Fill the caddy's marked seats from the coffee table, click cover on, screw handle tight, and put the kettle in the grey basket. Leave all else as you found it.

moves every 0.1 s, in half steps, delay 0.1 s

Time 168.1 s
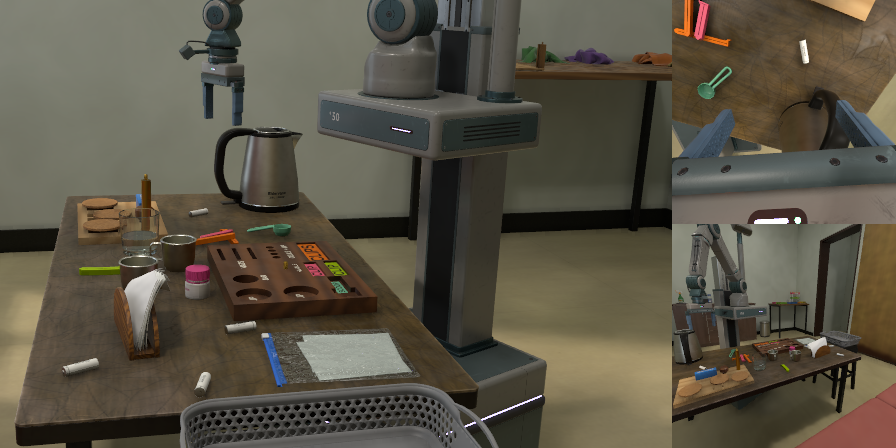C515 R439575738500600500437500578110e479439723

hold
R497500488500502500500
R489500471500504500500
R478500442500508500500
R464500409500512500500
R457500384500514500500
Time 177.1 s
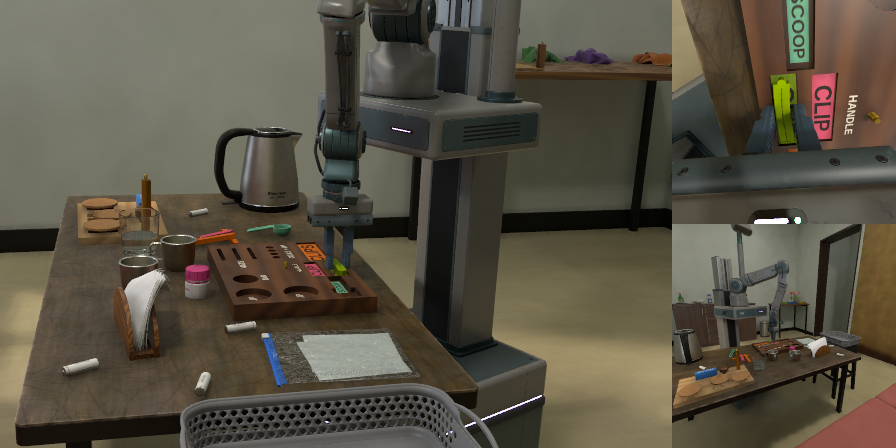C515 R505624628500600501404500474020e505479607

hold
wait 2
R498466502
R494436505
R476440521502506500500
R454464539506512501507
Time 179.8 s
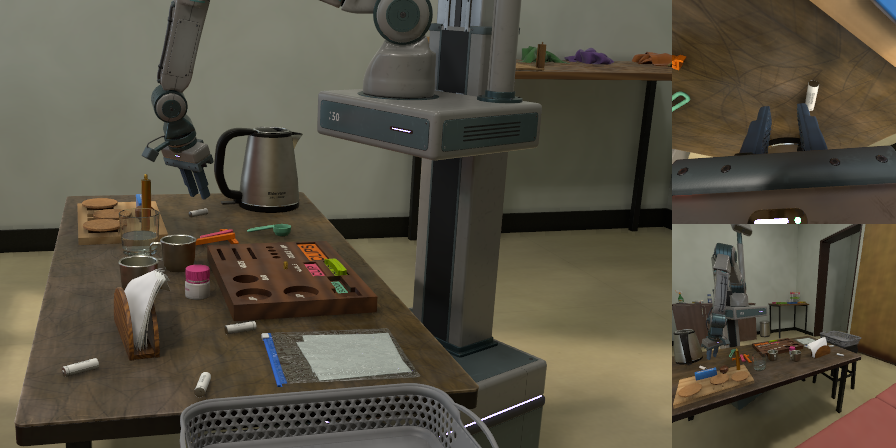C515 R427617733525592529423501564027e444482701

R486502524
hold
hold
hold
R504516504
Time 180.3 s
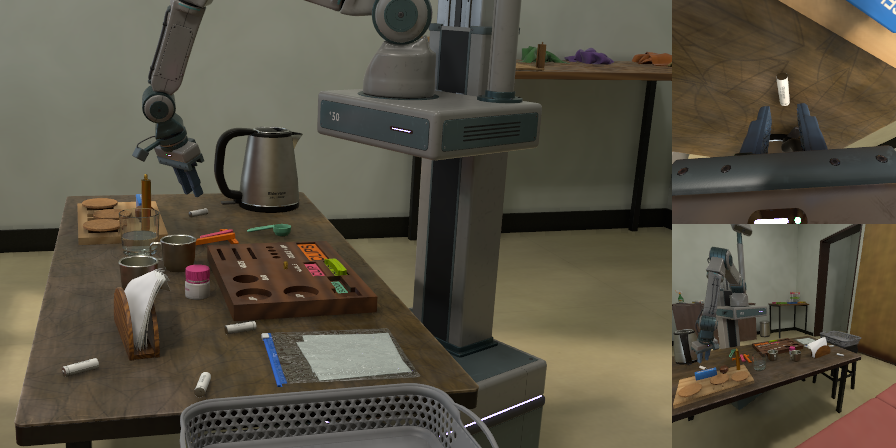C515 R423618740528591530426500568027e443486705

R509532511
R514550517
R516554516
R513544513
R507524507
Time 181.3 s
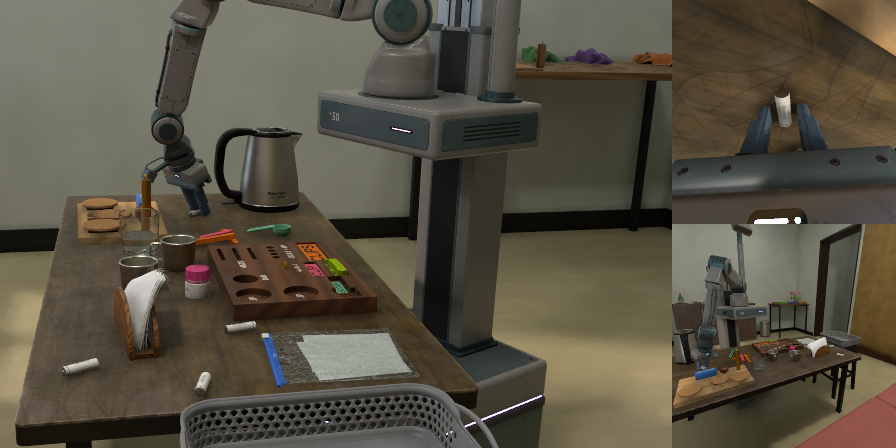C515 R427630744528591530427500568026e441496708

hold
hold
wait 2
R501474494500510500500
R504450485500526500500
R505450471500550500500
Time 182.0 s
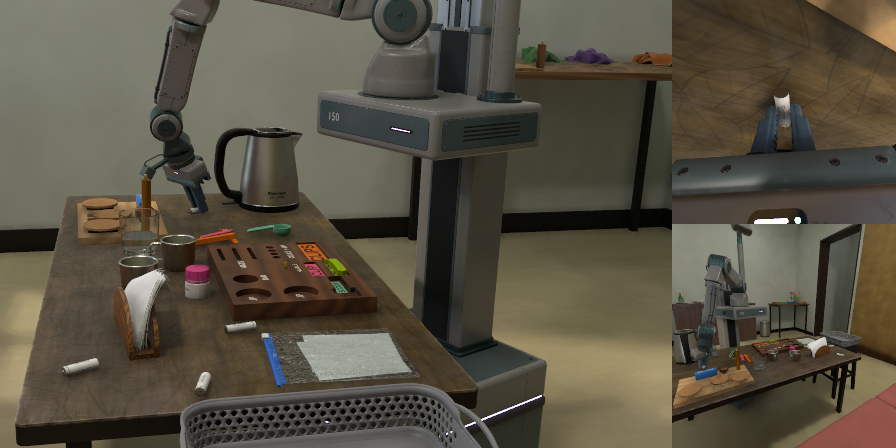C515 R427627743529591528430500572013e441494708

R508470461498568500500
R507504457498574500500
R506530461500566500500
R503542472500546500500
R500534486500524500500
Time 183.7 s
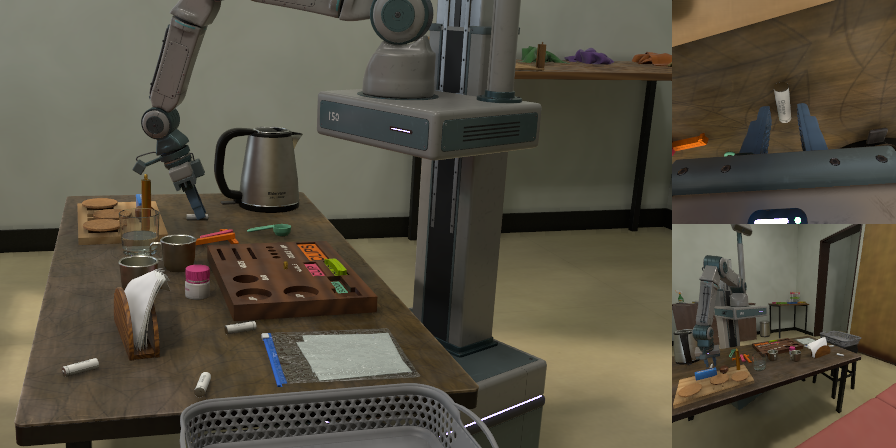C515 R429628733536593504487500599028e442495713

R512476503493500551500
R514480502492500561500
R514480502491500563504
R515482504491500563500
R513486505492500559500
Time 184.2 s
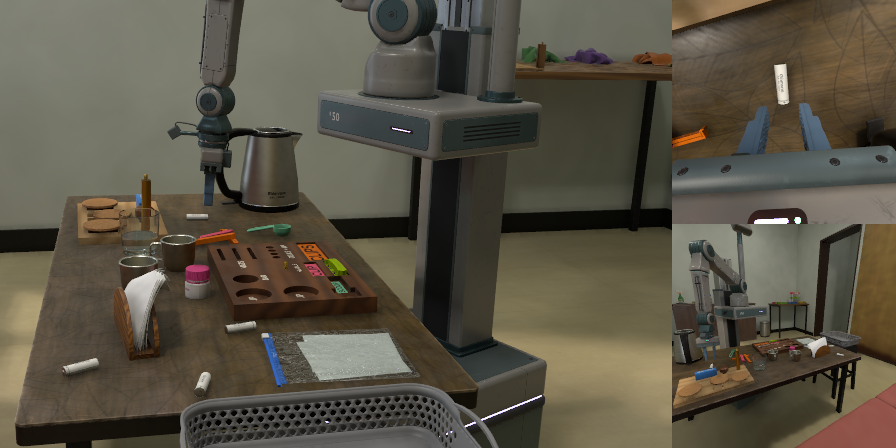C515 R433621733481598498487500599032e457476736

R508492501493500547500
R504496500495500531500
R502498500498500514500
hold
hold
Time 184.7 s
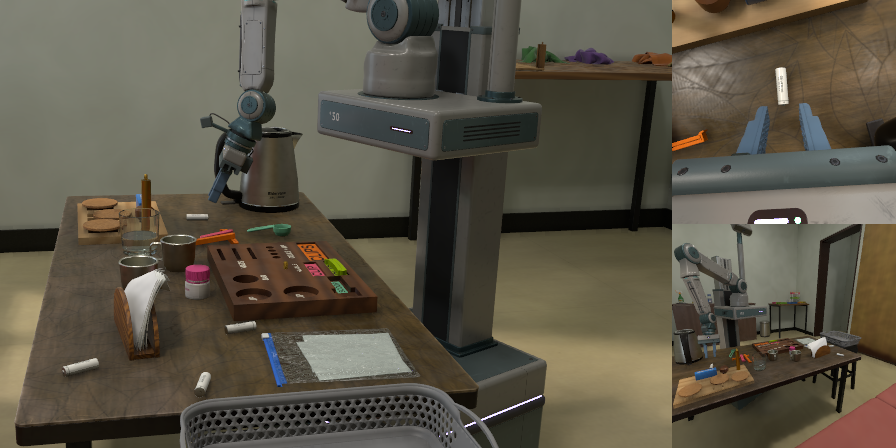C515 R434619733458591495487500599032e466479751

hold
R492514499
R486530498
R479544496
R477548496
R481538496
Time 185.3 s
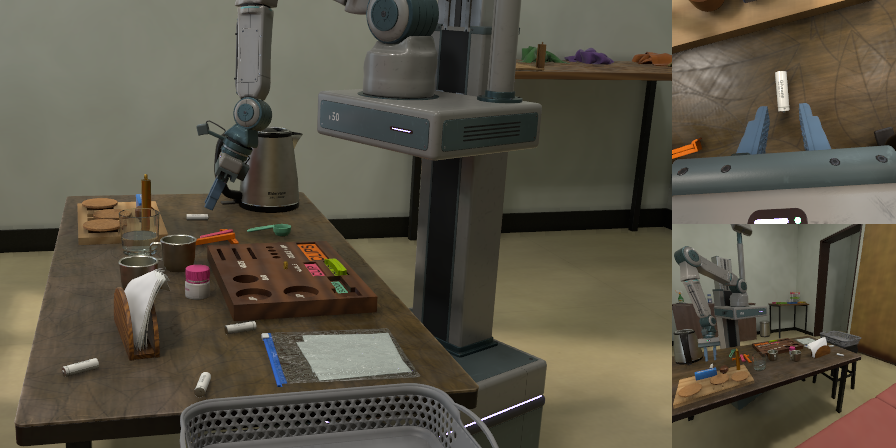C515 R431626733458591495487500599032e462487750

R488524497
R494514499500500502500
R496508498
R498506500
R498506500500500500475
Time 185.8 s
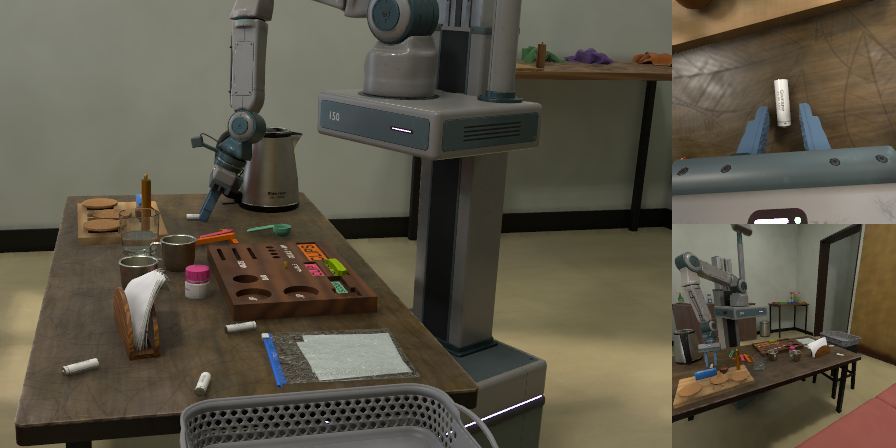C515 R429631732458590495487500599032e461491750

hold
hold
hold
hold
hold
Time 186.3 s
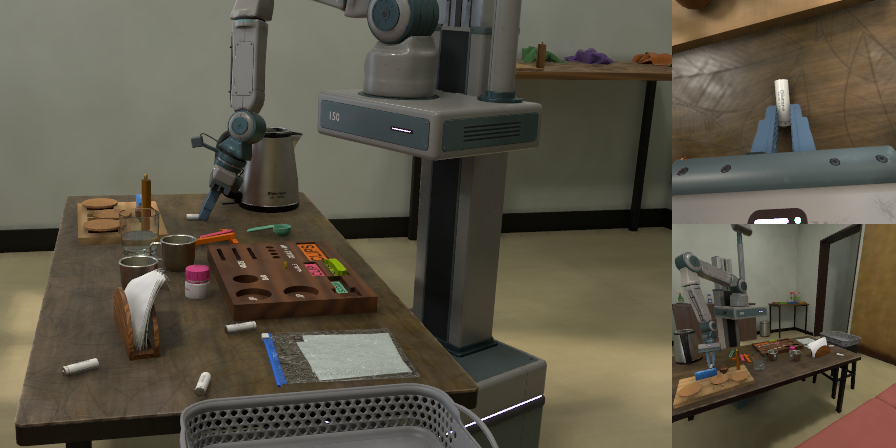C515 R429631732458590494487500599013e461491750

R498480500
R498452498
R501426494502502498500
R509418489501508494500
R521432470504524481500
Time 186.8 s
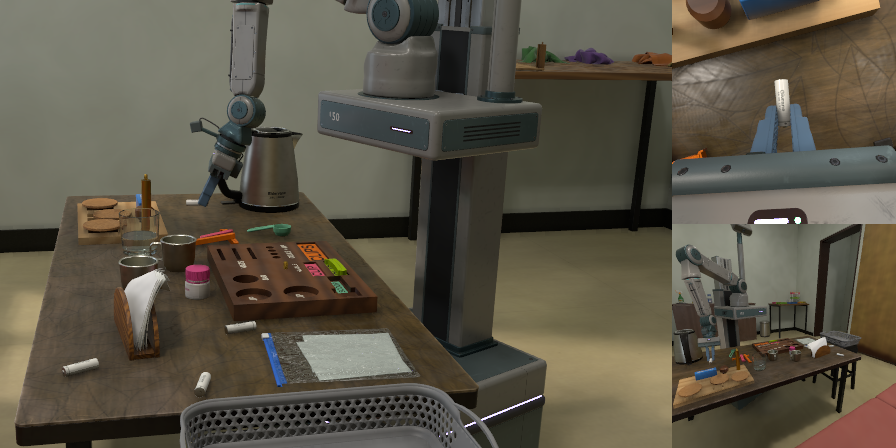C515 R429617731459591496490500599013e462477745

R535454448507538471500
R545478429508546461500
R552494424507550457500
R556502418503552453500
R557502409499554452500
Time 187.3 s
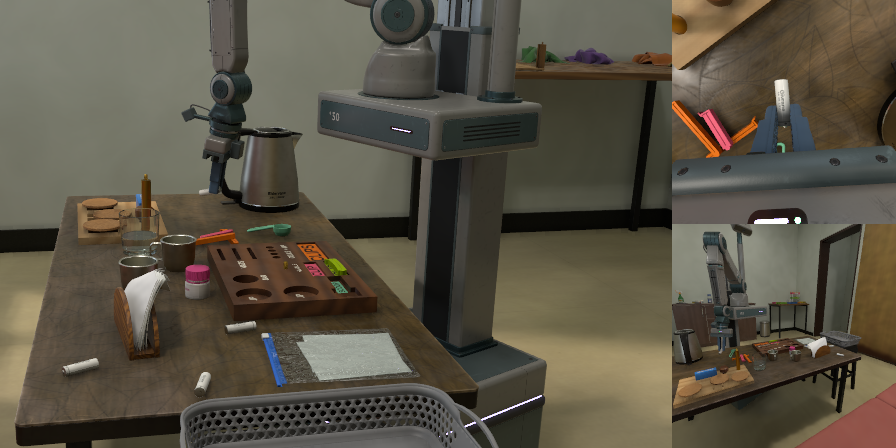C515 R441611714494599511528492596013e451465702

R558500403495556450500e493524318
R558498399489556451500e499532355
R559496397483554452500e497534416
R557496397477554454500
R557496395473552457500
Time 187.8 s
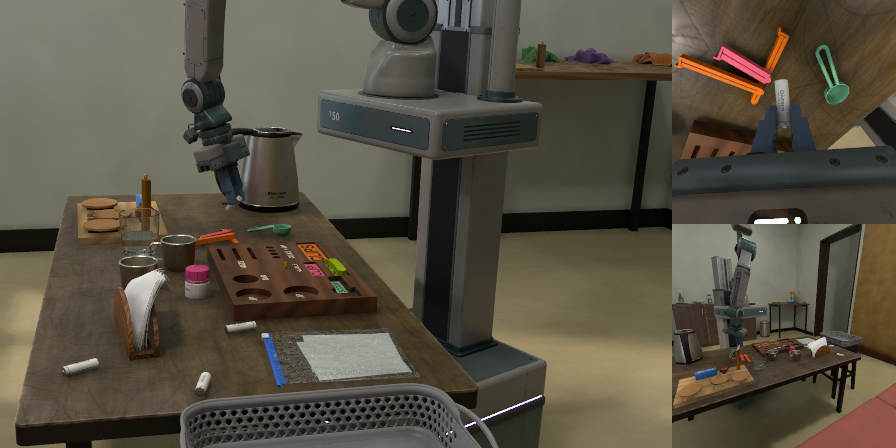C515 R456610688538592491566481573013e449472672

R555496394467552459500
R551494392462550464500
R549492392459550470500
R545492393455550475500
R543492395454548481500
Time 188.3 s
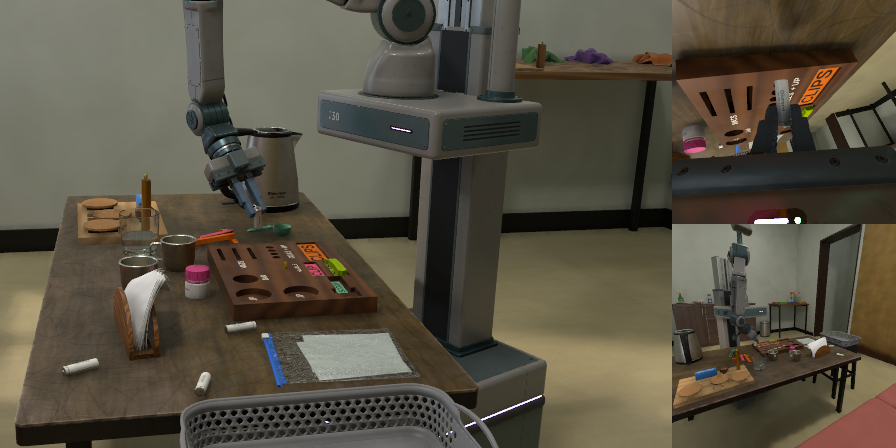C515 R468609662549570448585477548013e445479682

R536492406456544487500e480566591
R530492420461536492500e486570578
R518510446474526497500e490572557
R509534473486514500500e492568535
R505538491e494550517
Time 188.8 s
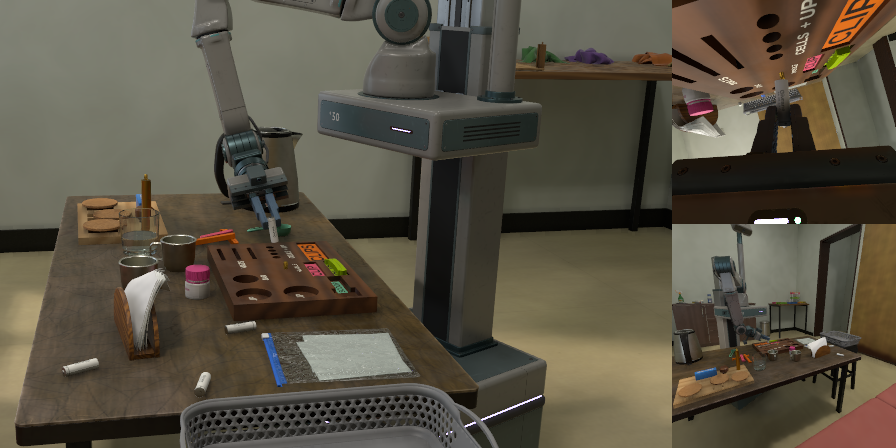C515 R475611641531544416595481525013e440499703

Re498526504
R500504500
hold
hold
R502504500
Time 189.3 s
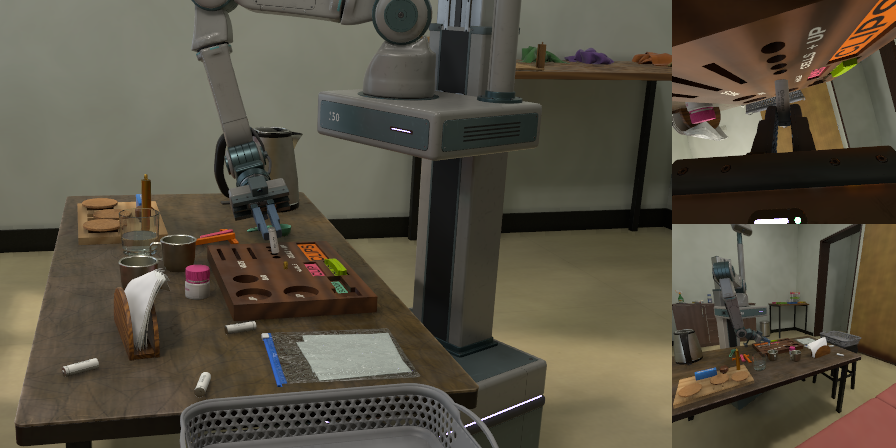C515 R475613641531543415595481525013e440502703

R504510498
R504512496
R502510498
R500506500
R496504500
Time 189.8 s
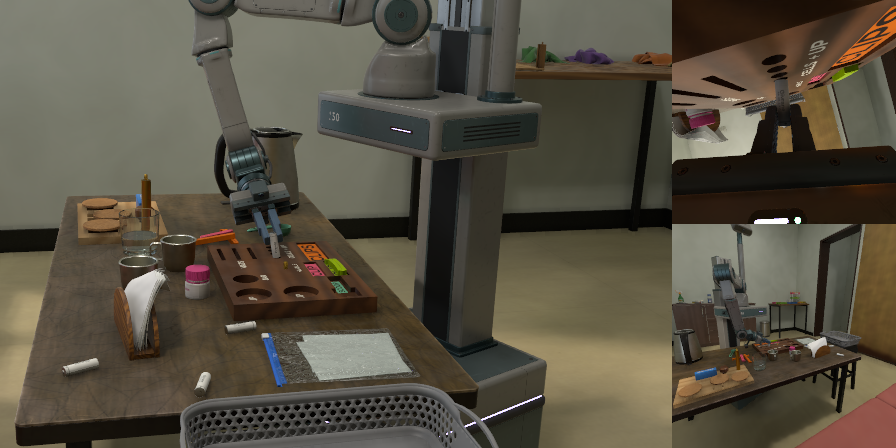C515 R476615640531543416595481525013e439504703

R498504500499500506500
R504506502496500517500
R504506502496500519500
hold
hold
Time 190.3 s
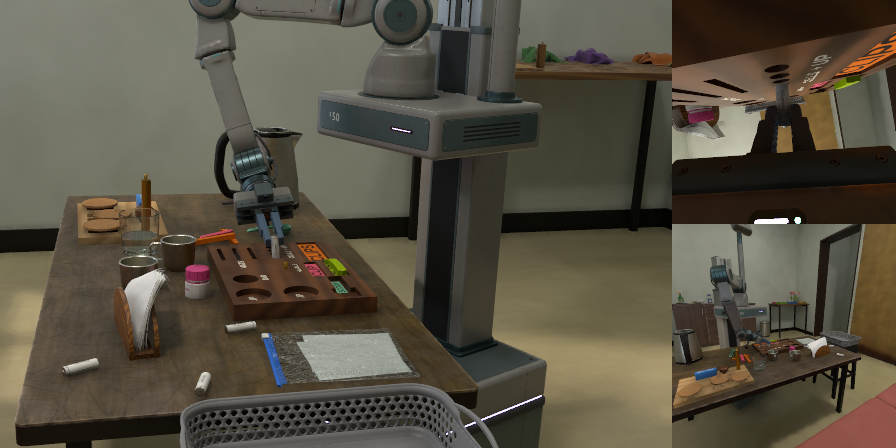C515 R477617640527544415596490526013e440506706

R500502500498500502500
R502506502495500511500
R504512502496500517500
R504518502497500512500
R502518500498500504513
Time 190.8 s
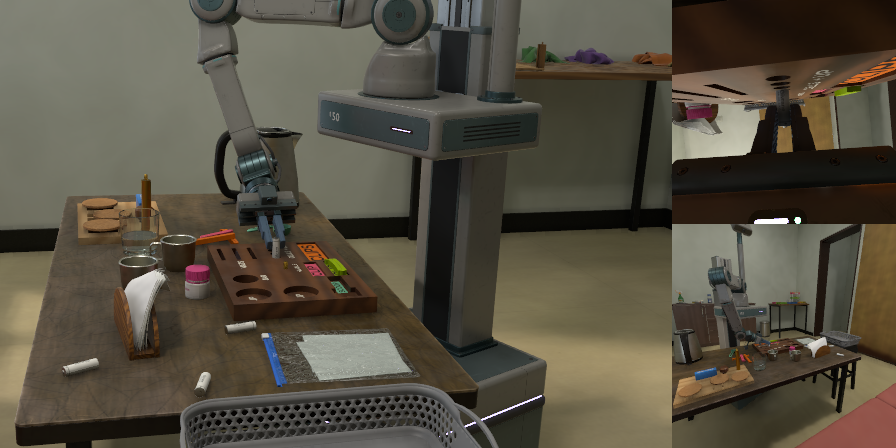C515 R477618641524544414597499526013e440509709

R500512500
hold
hold
hold
hold
hold
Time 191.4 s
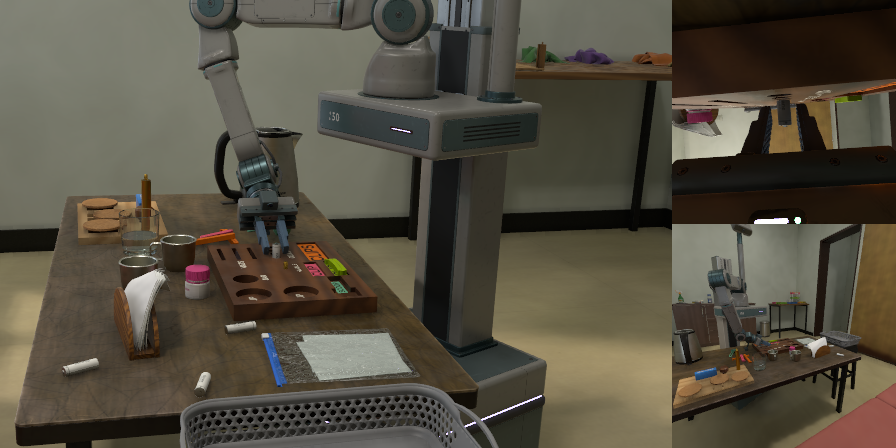C515 R477621641524544413597499526026e440512710

R500482500
R500462500
R502446500
R502440500
R500444500
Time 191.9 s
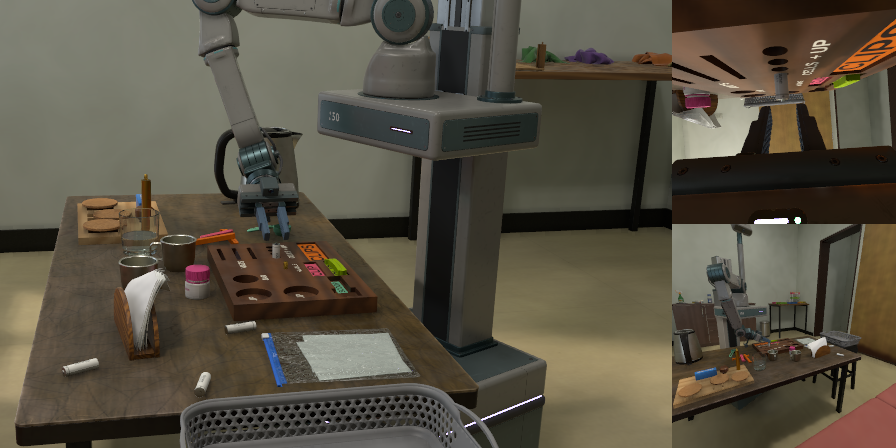C515 R477612641524544413597499526026e440505710

R500456500
R500476500
hold
hold
hold
B500500502
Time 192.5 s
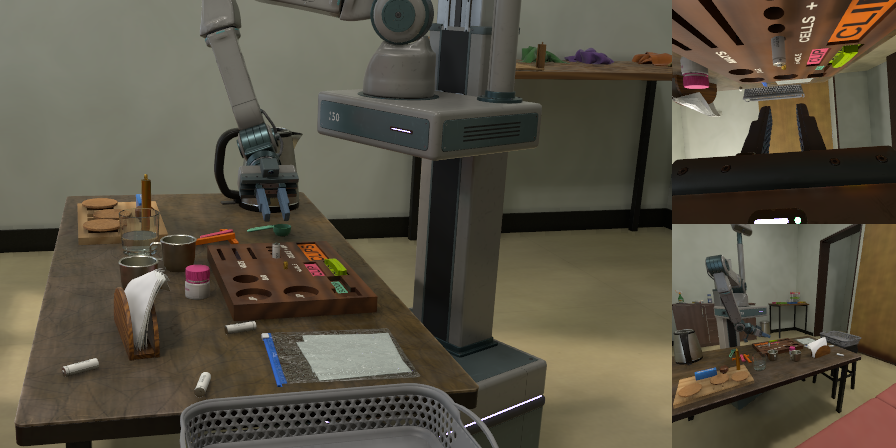C515 R477605641524544413597499526026e442495710

B499500508
B498500517
B497500527
R502500498 B496500536
B495500544
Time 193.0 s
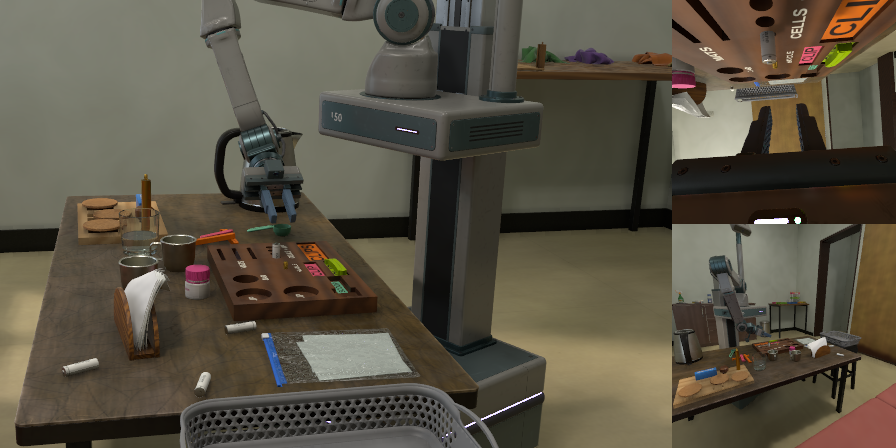C515 R481605638528544415595499531026e442495707

B494500551
B493500558
B492500564
B491499570
B491499575
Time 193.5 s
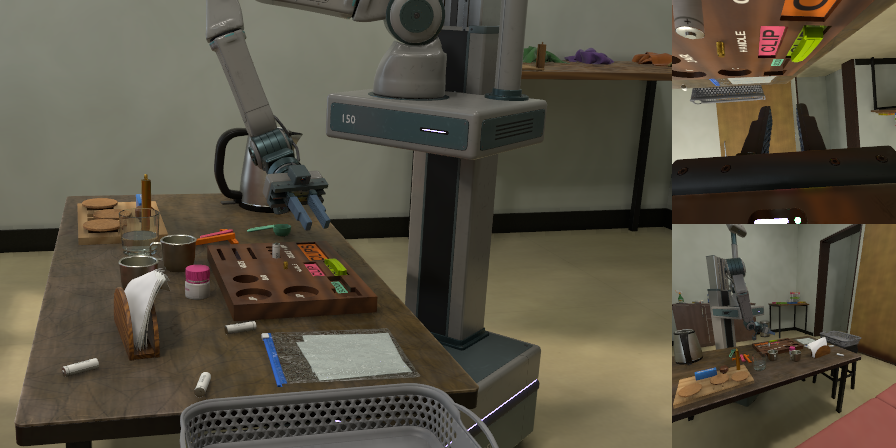C515 R499605628545544422587499550026e445495689

B491499579
B491499581
B490499584
B490499585
R502498500 B490499585
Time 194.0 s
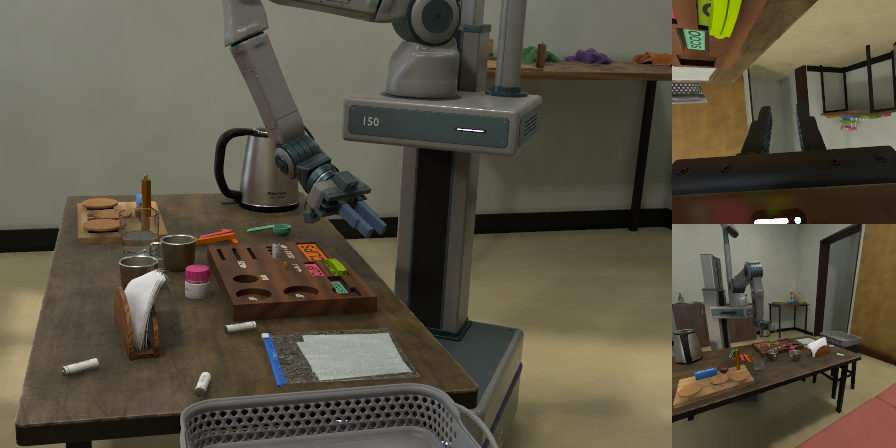C515 R529605621568544441566499575026e460495660

B490499584
R500500500 B490499582
B490499580
B491499575
B492499571
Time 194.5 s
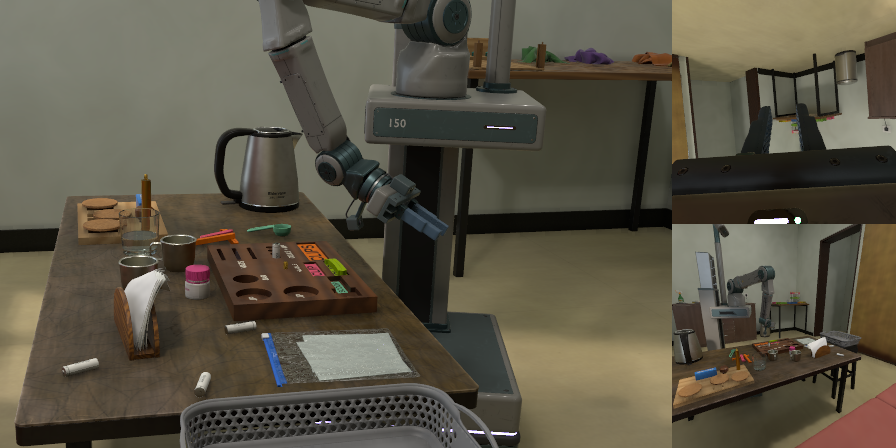C515 R554605623581544461543499590026e476495643

B492499565
B493499559
B494500551
B495500543
R498500500 B496500536
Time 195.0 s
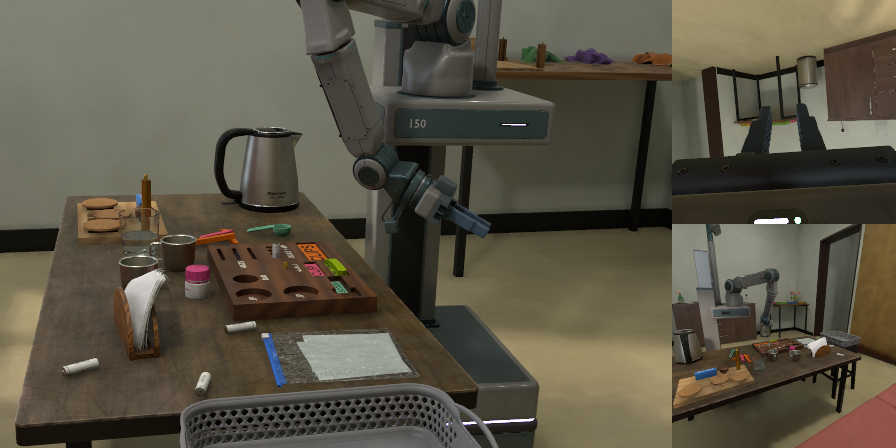C515 R575605630588544481521499598026e497495630

B497500528
B498500520
B498500510
B502500501
B510500491
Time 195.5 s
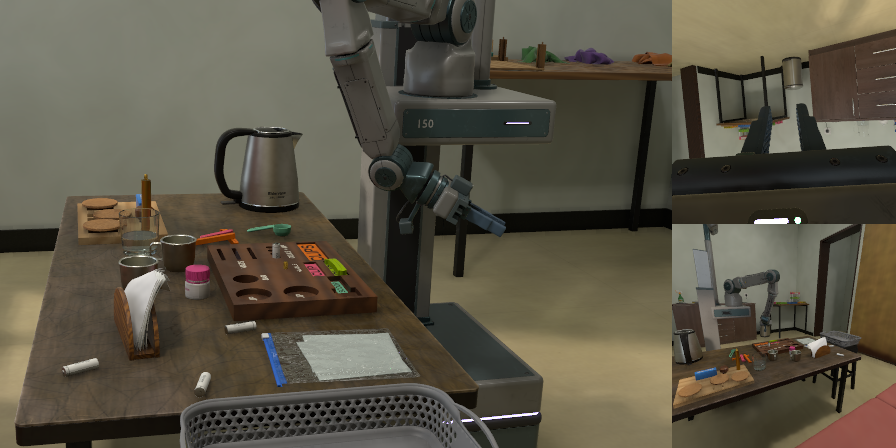C515 R580604633589544487515499599026e502495628

R500500498 B521499481
B532499471
R498500498 B542498464
B550498458
B557497451
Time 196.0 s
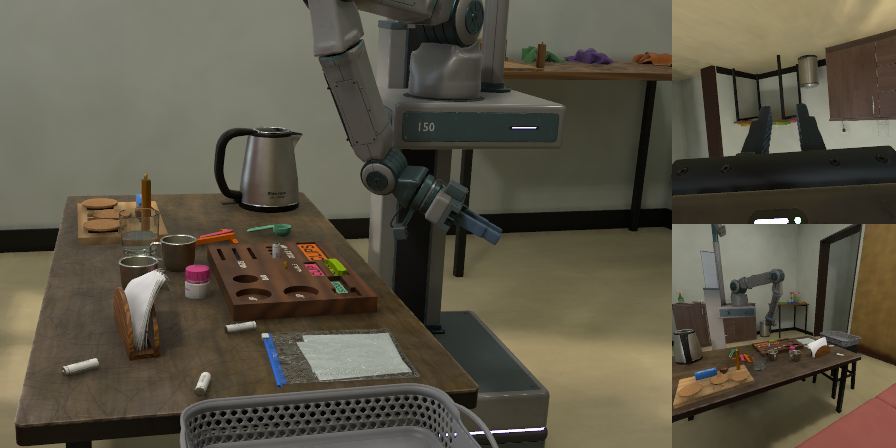C515 R575604616587544478524499597026e498495620

B563497447
B567496443
B569496442
B568496441
B566496444
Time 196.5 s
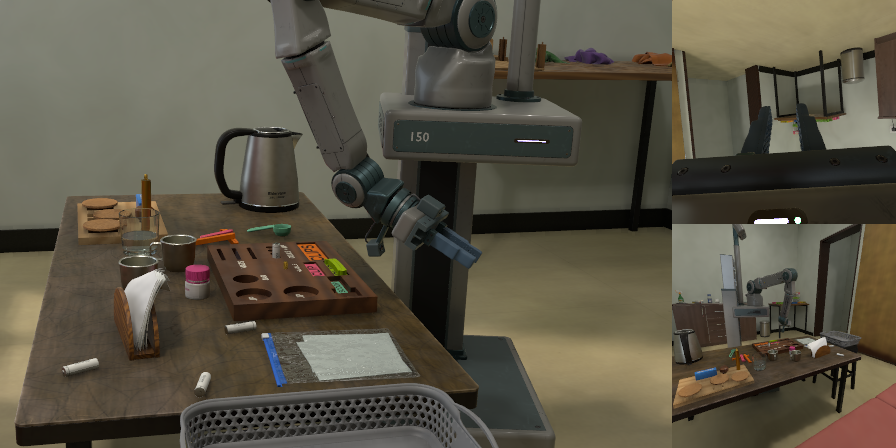C515 R556604575580544459546499589026e481495596

B562497447
B556497452
B549498458
B541498464
B531499474
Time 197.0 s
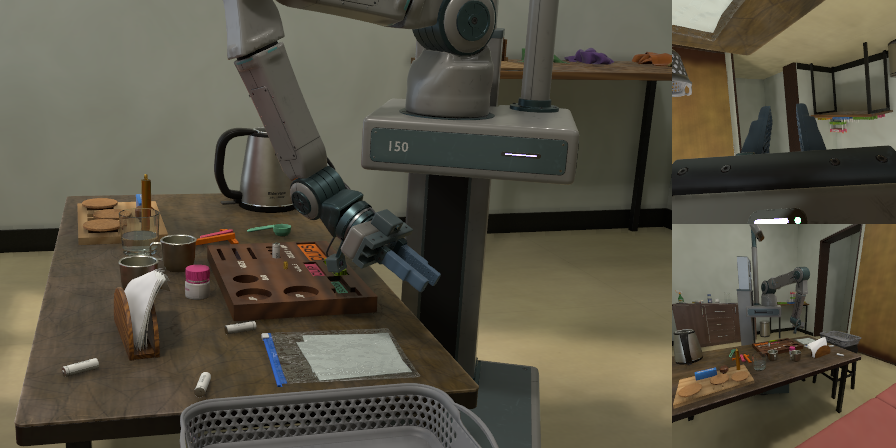C515 R536605549572544446560499580026e465495582

B520499483
R502500502 B509499493
hold
hold
hold
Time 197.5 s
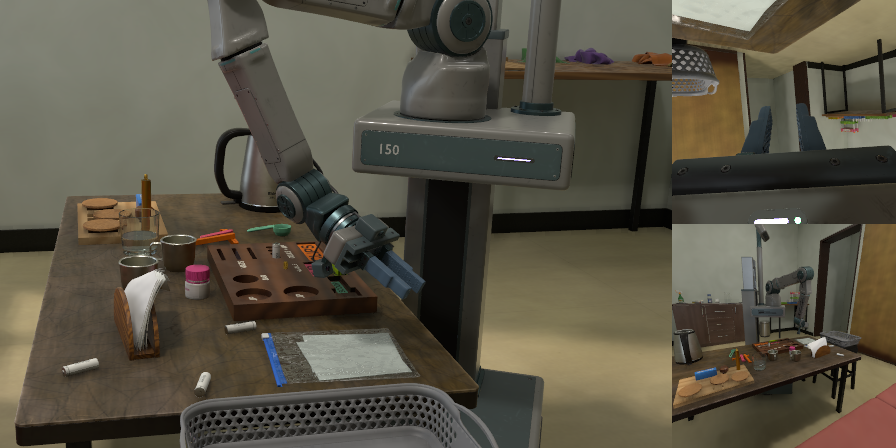C515 R533605544570544444563499578026e463495579

hold
R492502505505494506500 B500500500
R481504512509488513500
R464506520517478524500
R449510530522468536500
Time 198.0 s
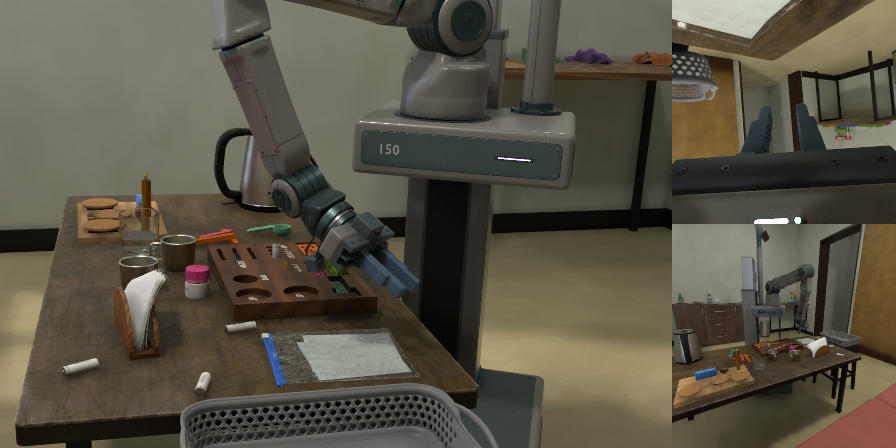C515 R529605547570554454556499583026e466488575

R437514535523460544500
R429516536521458548500
R425520536519458550500
R425522534516458553506
R425524534510458555500
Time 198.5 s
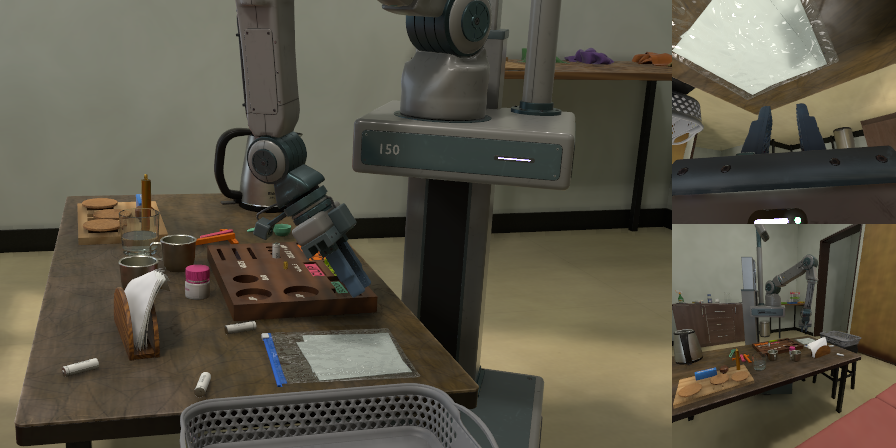C515 R511610556550586489522500598027e484471561

R423524532506458556500
R423524532502458554500
R423522530500458552500
R423520532498460553500e403526611
R418516527492460553500e415540604
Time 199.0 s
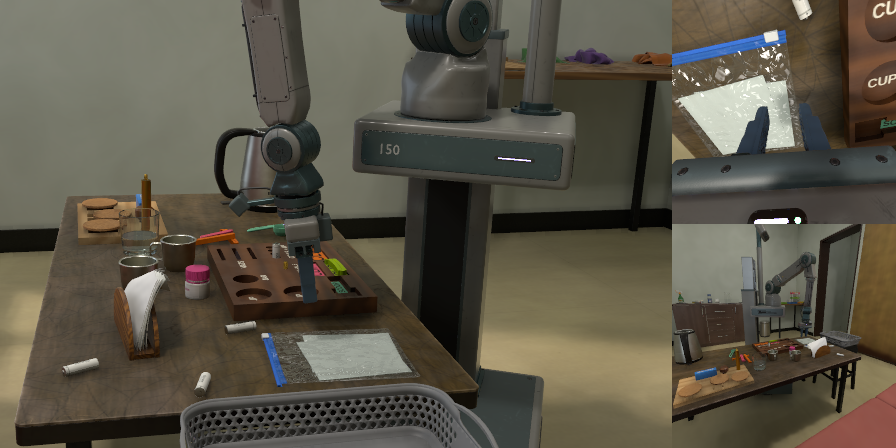C515 R490616565505600502483499599032e474471574

R422516518485460552500
R429514516483462546500
R449510510484470534500
R469506507488482523500
R482502504495492513500
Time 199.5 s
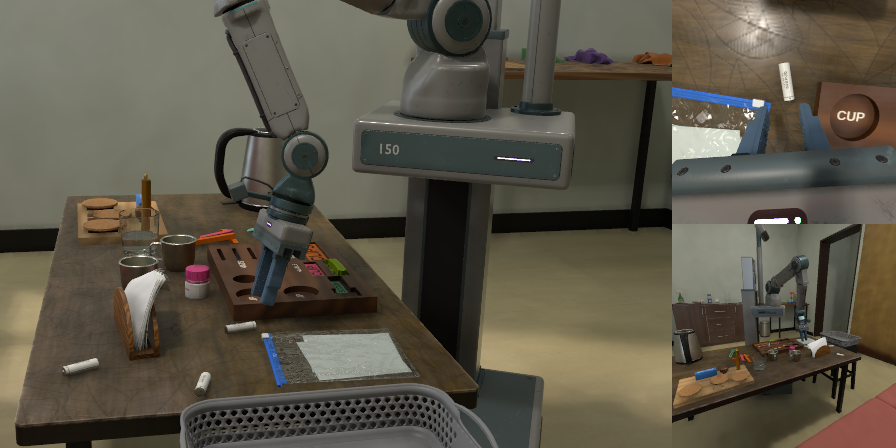C515 R475619568473595486457500590032e463480589

R494502503
hold
R500500502500500500500
R500500500
R500502500
R498514498500498500500
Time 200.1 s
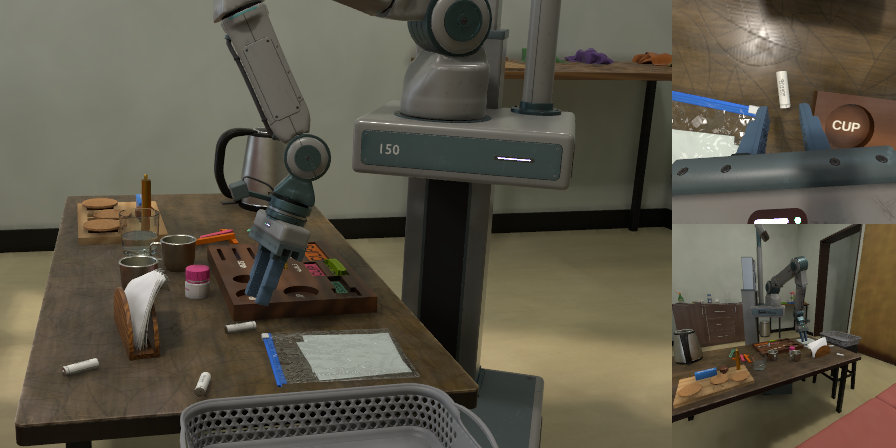C515 R474619569470594485454500589032e461482591

R492530497500496500500
R487542495500496500500
R485546494500496500500e486546503
R489536495
R494524497
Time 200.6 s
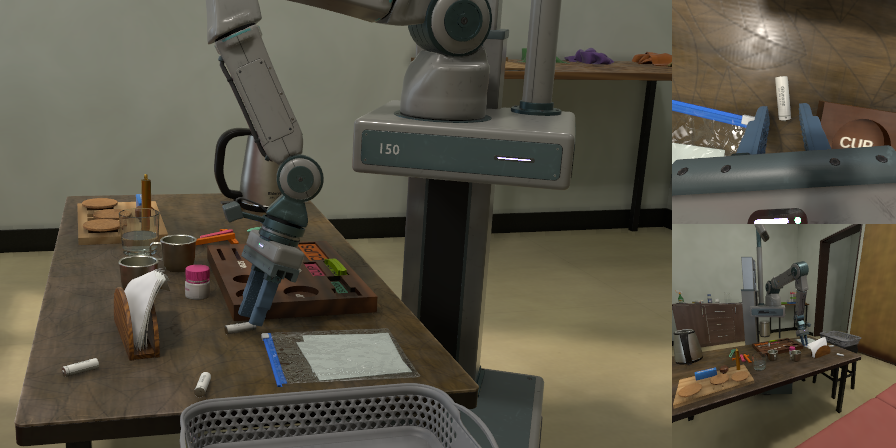C515 R471629567470594484452500588032e459492591

R496514498
R498510498
hold
R498504500500500500475
hold
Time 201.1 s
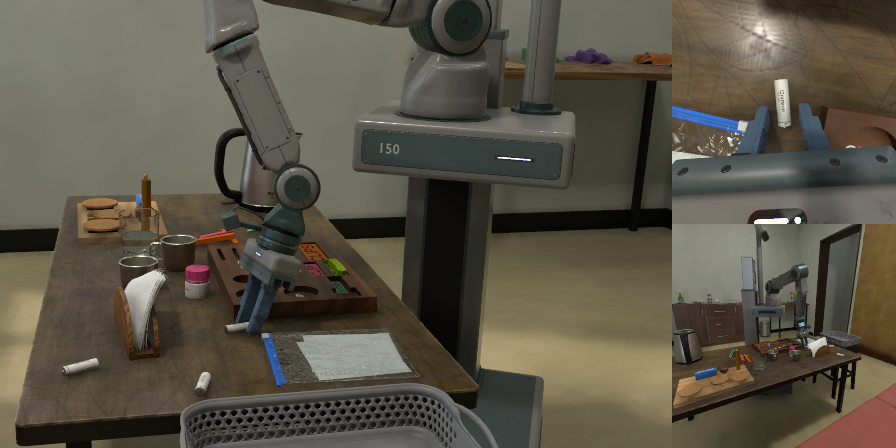C515 R471631567470594484452500587028e458494591

hold
hold
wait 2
R500478498
R500450498
R500420500
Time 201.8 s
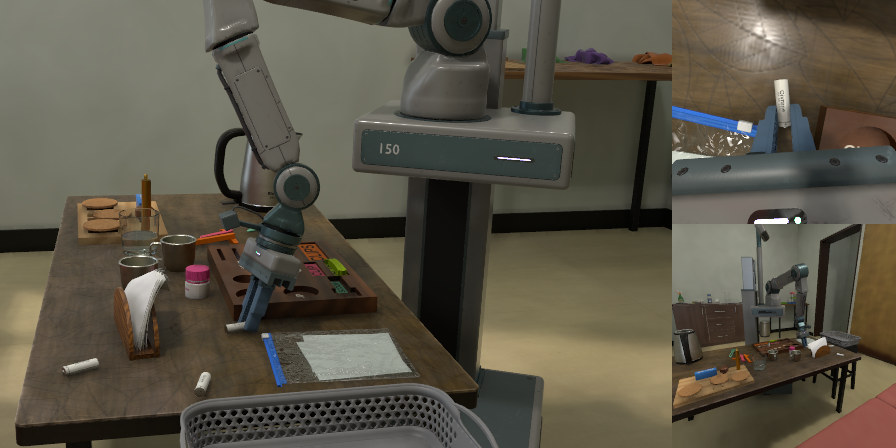C515 R471628567470594484452500587013e460488591

R500406504500502498500e530398517
R500400518501508490500
R502402538504516481500
R503422566503530468500
R505446586501542454500
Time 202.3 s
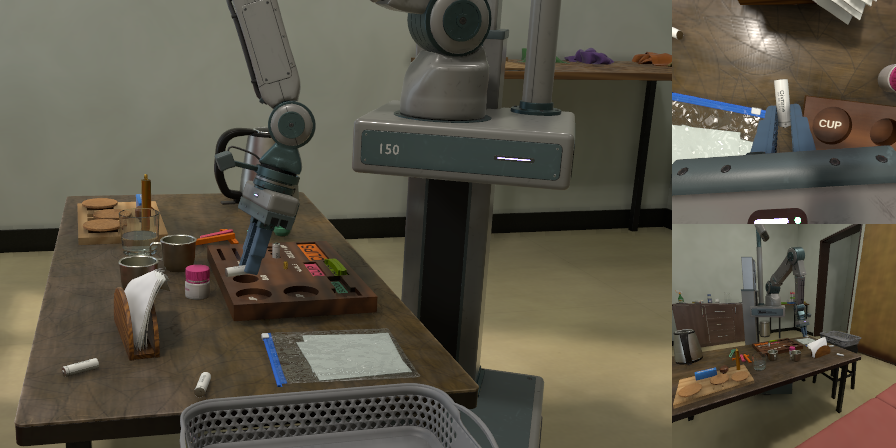C515 R471603573478597487459503591013e471459599

R506472596496548446500
R508488596492550447500
R508498596488552447500
R508498594484554447500e483518584
R510496591479556450500e482528596
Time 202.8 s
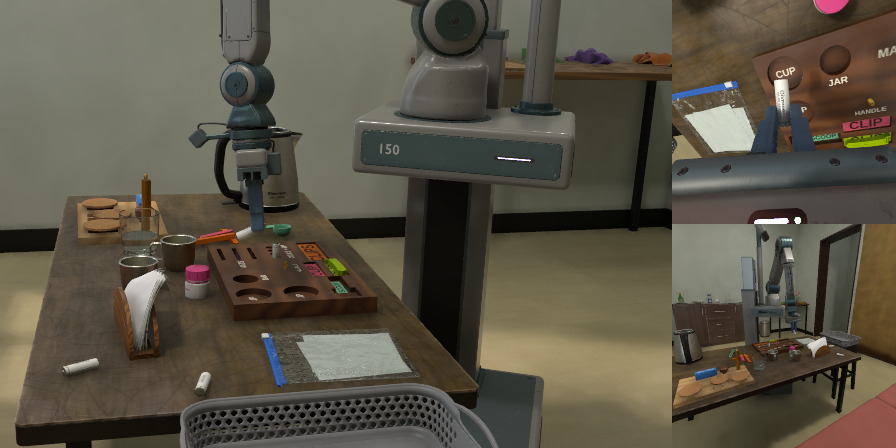C515 R473598597518596481509518598013e471454620

R510494589475558452500e483538608
R510494589469558457500e489546620
R509494587465560459500e498554627
R507492586464562462500
R507490586462562464500
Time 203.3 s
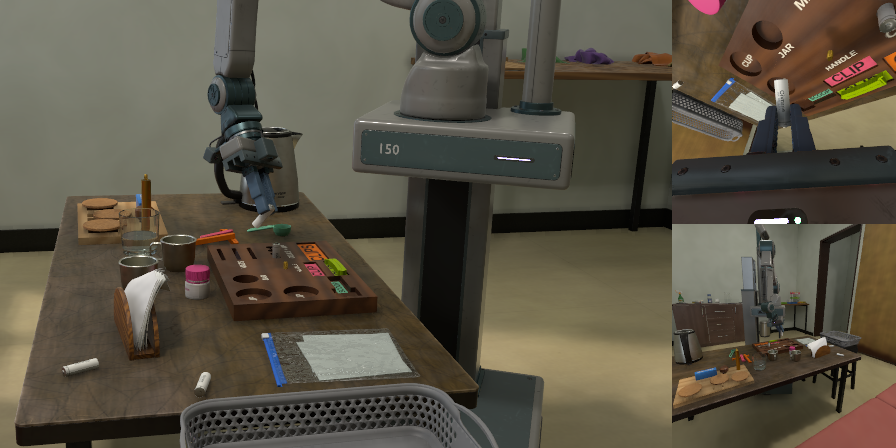C515 R476596621533575442566526571013e470467652

R507492586458562468500
R505498586457562472500
R504518576461556478500
R502542560468546483500
R502566536479528490500
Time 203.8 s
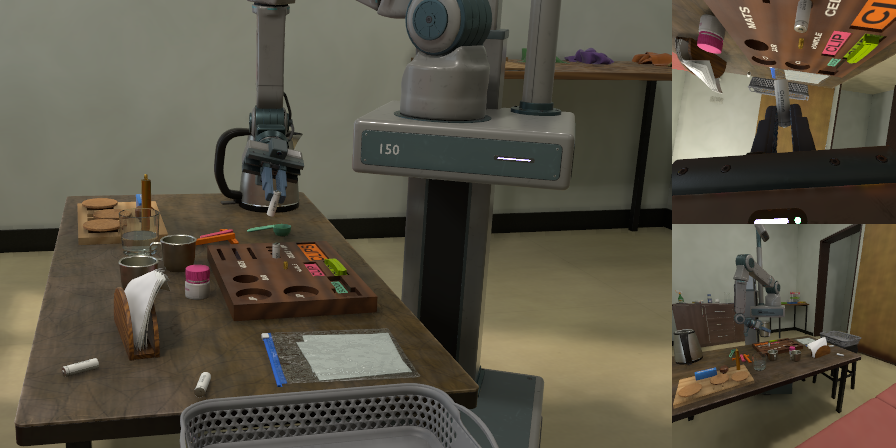C515 R477597643506541409596521516013e480490683

R502578516492514497500
R500566502
R500544500
R500520500
R500506500
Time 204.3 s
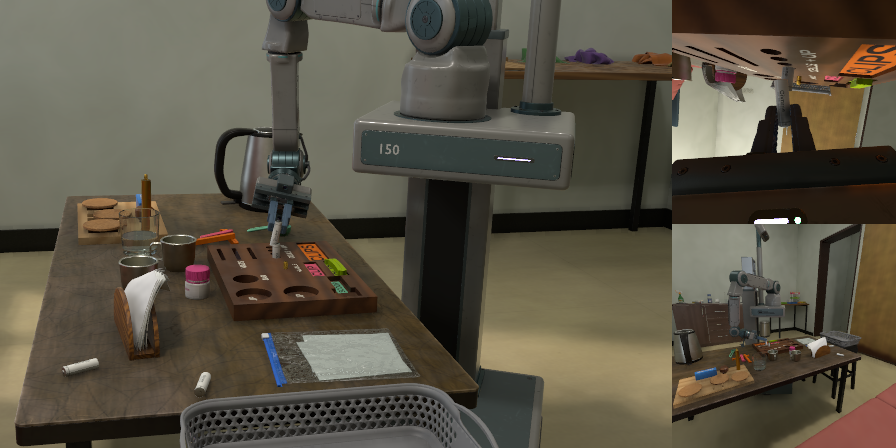C515 R477612646498534406598519505013e481505687

hold
hold
R500506498
R502514496
R502514496
R500510500
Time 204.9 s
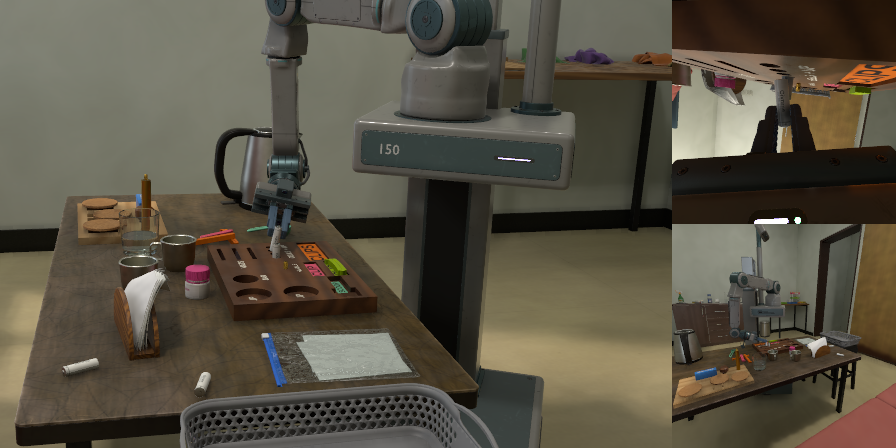C515 R478615645498535406598519505013e481507687

R502506502
R504504500500500498500
R500506498501500488500
R494506499502500478500
R494504499502500484500
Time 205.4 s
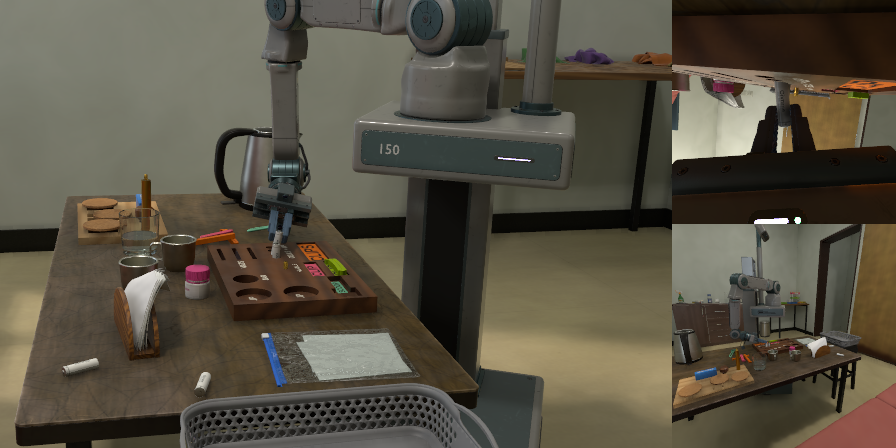C515 R478616645499535406599516505013e480509687

R498502500501500494500
hold
hold
R496506500501500490500
R494512499500500482500
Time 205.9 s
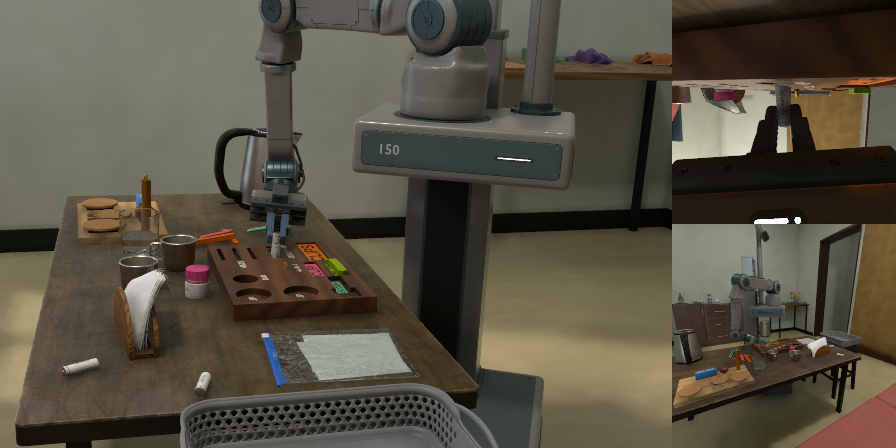C515 R477617646502536407600508505013e478510684

R494518499
R498518500500500496513
R500512500
hold
hold
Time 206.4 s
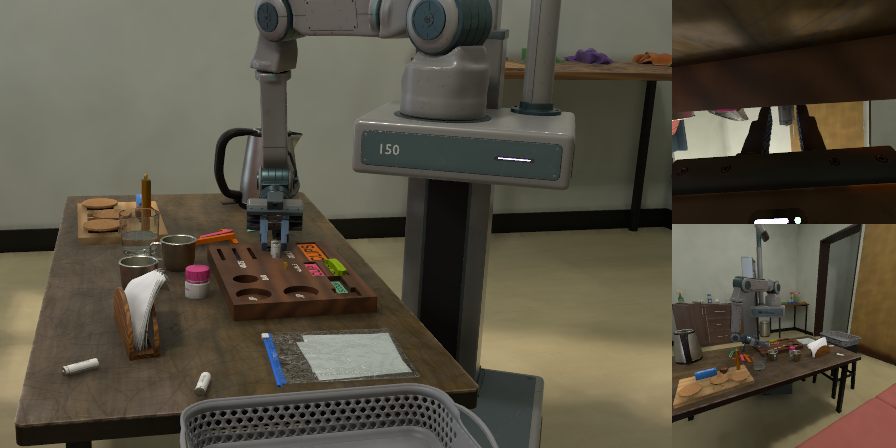C515 R476621645505535407600500506026e476514683

hold
hold
hold
hold
R500494500
